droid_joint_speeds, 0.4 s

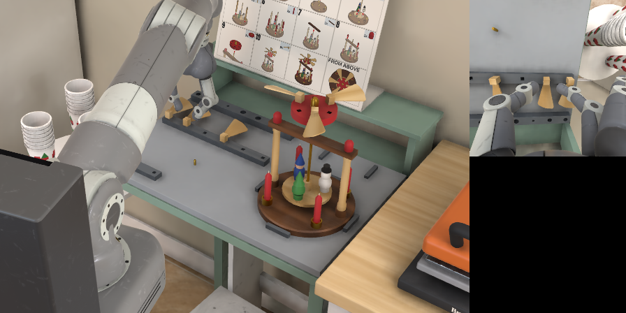R joints 0 72 26 43 -44 84 -83, 787 145 82, -7 10 -99, 27 96 8, 34, tips 0 -30 176, 30 123 159, 0 28 178, -30 123 159. Torso joints 791. Camera -658 -502 1095, 76 28 -59, 35 -94 2

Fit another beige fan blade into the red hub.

[-0.01, 0.08, -0.01, -0.02, 0.01, -0.08, 0.03, 0.87, 0.000, 0.019, 0.000, 0.000, 0.000, 0.000, 0.000, -0.019, 0.000, 0.000, 0.000, 0.000, 0.000]
